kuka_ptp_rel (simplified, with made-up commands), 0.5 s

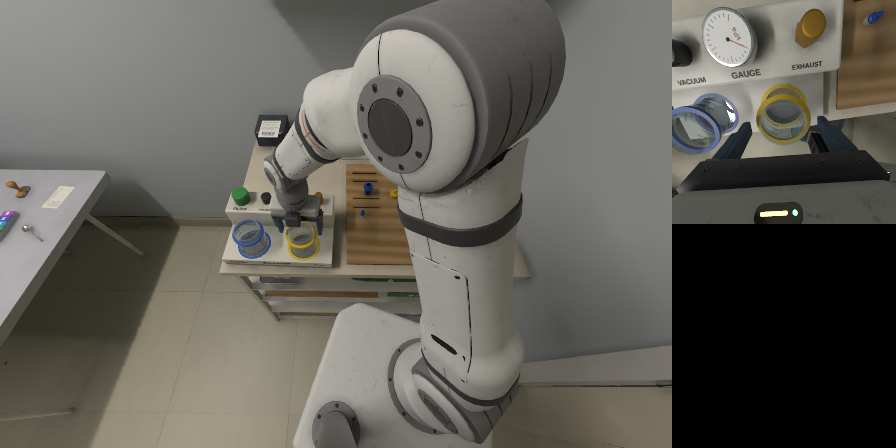R joints -59 23 118 0 39 44, 290 387 136, 0 -1 -100, 27 -96 1, 94. Torso joints 530. Base. Head 20 57. Camera -11 175 717, 51 19 -84, 35 -94 0

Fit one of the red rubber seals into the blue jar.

PTP_REL {A1 10.32, A2 -6.08, A3 5.90, A4 -0.07, A5 0.06, A6 -10.77}
GRIP(100.2)
